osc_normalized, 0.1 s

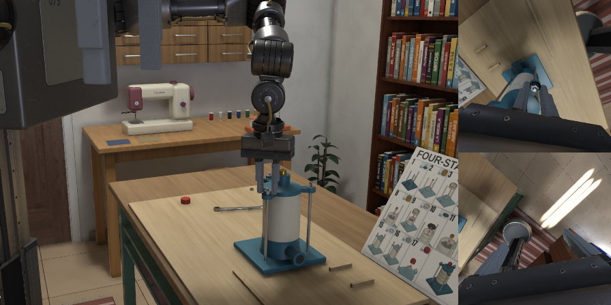R 425 -435 536, 0 0 -100, 0 -100 0, 110. L 469 199 207, 1 1 -100, -100 10 -1, 22. Base. Camera 622 -879 579, -21 94 -26, 98 22 0

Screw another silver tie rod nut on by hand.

[0.000, 0.000, 0.000, 0.000, 0.000, 0.000, -1.00, 0.000, 0.000, 0.000, 0.000, 0.000, 0.000, 0.81, 0.000, 0.000, 0.000]
